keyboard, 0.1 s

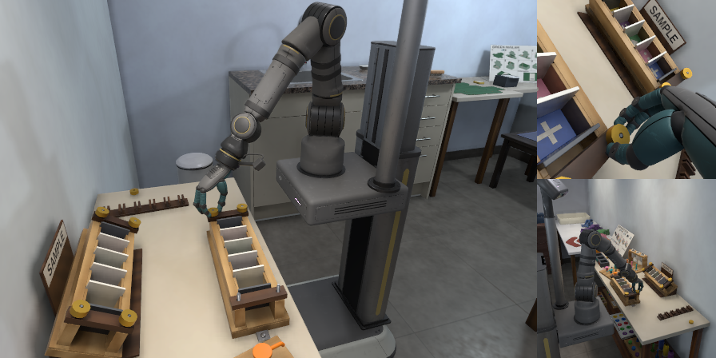R -132 452 739, 1 100 0, -84 0 -54, 18, tips 13 24 104, 21 54 105, 6 54 105. Base. Camera 540, 0 44 90, 100 -1 0

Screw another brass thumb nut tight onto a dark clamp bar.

> e2 x15
